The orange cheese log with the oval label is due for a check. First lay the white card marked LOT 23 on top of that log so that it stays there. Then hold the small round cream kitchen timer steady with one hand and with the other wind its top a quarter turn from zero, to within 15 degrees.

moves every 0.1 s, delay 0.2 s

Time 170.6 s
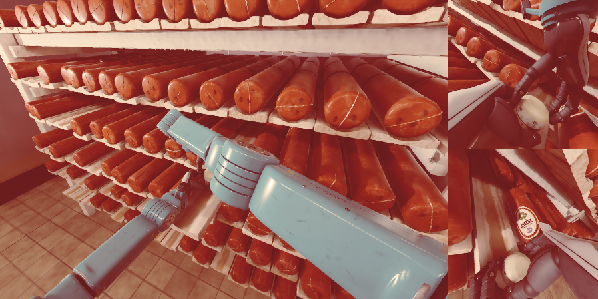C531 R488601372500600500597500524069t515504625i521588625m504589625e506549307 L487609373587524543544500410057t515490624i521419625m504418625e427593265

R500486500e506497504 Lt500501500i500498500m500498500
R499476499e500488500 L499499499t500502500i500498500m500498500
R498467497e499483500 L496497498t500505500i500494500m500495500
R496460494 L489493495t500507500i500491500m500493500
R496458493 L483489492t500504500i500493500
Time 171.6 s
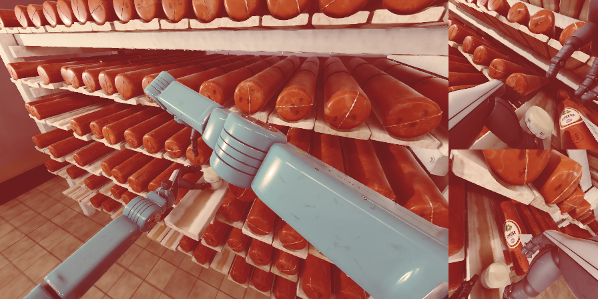C531 R486577370500600500597500524069t515505625i521588625m504589625e506537307 L477602368587524543544500410074t515498625i521409625m504409625e416594260

L482486492
L491493496
L497497498
hold
hold
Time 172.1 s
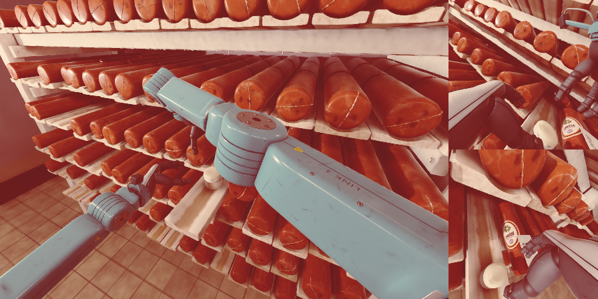C531 R486576369500600500597500524069t515505625i521588625m504589625e507537307 L465594362587524543544500410074t515498625i521409625m504409625e403591255

hold
Re492498493
hold
R499500499500500500500 L500500500
hold
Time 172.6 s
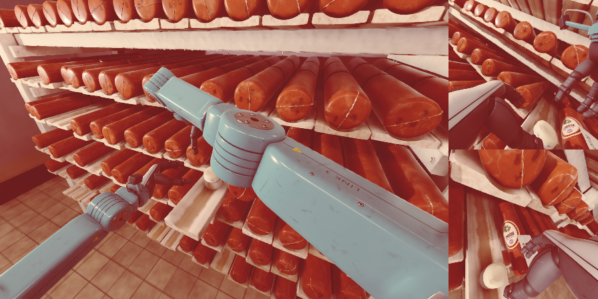C531 R486576369500600500597500524069t515505625i521588625m504589625e505536305 L465593362587524543544500410074t515498625i521409625m504409625e403590255

R500500500
hold
hold
R500500500
hold
